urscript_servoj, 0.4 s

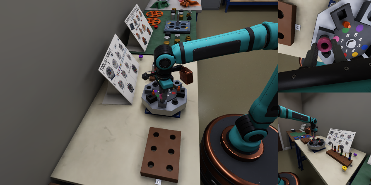R joints -10 -5 105 0 80 162, 599 95 958, 0 0 -100, 47 -88 0, 33. Camera 557 710 1573, 19 -70 -69, -98 -19 -7
servoj([-0.1755, -0.0823, 1.8317, -0.0037, 1.3913, 2.8293])
rq_move(179)

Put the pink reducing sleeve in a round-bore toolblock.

servoj([-0.1752, -0.0802, 1.8478, -0.0038, 1.3730, 2.8292])
rq_move(204)
